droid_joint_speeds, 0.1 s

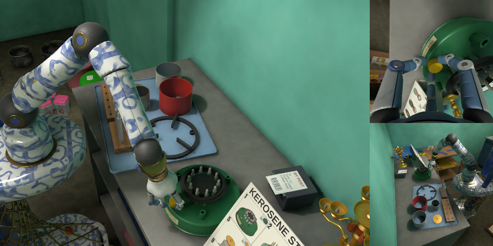R joints 6 41 -45 109 60 45 -91, 461 -282 82, 25 2 -97, 96 7 25, 31, tips 0 -21 146, 21 11 146, -22 13 147. Torso joints 572. Base. Camera 283 -960 1052, 22 70 -68, 96 -26 4

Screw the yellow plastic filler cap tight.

[-0.39, 0.04, -0.29, 0.17, 0.20, -0.20, 0.97, 0.74, 0.000, -0.029, -0.003, 0.028, 0.023, 0.000, -0.026, 0.015, -0.002, -0.003, 0.000, 0.000, 0.00]
